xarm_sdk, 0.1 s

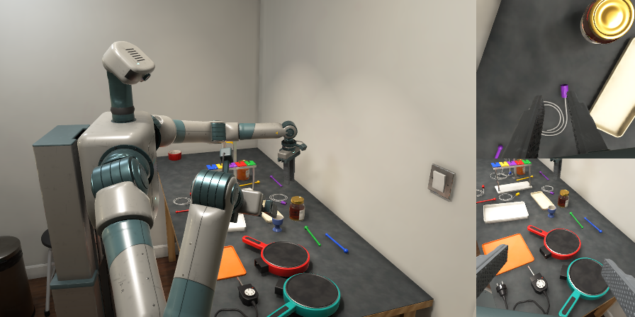R 369 -262 419, 34 77 -54, 91 -42 -2, 128. L 707 549 137, 7 6 -100, -72 -69 -9, 32. Base. Camera 241 -1071 836, 12 93 -33, 99 -13 0
right.set_servo_cartesian([368.6, -262.1, 419.5, -177.7, -57.2, 63.4])
right.set_gripper_position(850)
left.set_servo_cartesian([707.3, 549.5, 136.8, -174.8, -0.6, -46.5])
left.set_gripper_position(210)
base.move(0.0, 0.0, 0.0)

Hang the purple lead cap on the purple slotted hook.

right.set_servo_cartesian([368.5, -262.2, 419.4, -177.8, -57.3, 63.5])
left.set_servo_cartesian([702.7, 546.0, 95.6, -179.0, 8.7, -52.0])
